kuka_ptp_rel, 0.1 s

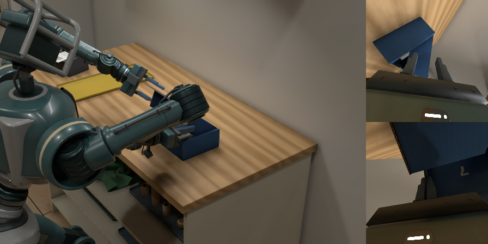R joints 113 20 -134 131 12 -97 136, 493 -103 106, 99 -3 -16, 4 100 5, 2. L joints 129 52 -142 114 -2 3 45, 525 131 122, 55 -70 -46, 64 0 77, 45. Torso joints 258. Base. Camera -385 -1276 964, 51 70 -50, 81 -59 0

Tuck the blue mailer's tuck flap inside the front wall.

R: GRIP(0.3)
L: PTP_REL {A1 -1.29, A2 -0.43, A3 1.40, A4 -0.08, A5 0.02, A6 -0.96, A7 -0.12}
L: GRIP(36.2)
